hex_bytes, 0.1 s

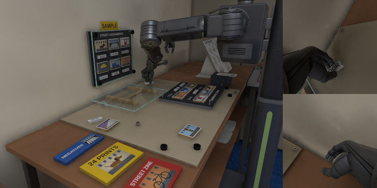R 199 192 1491, -1 100 0, -73 0 68, 24, tips 13 21 104, 20 57 105, 6 58 105, -8 34 55, -18 33 50. L 43 352 1271, 0 100 0, 45 0 -89, 12, tips 13 -27 104, 20 -51 105, 5 -51 105, -8 -34 52, -17 -34 47. Base. Camera 394, -1 32 95, 100 2 0

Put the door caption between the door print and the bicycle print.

800800800800800800B428008008008008008008008008008008008008008008008508CA7DE8007FB997FFF8008008008008008008008008008008008007FB8077ED800800800
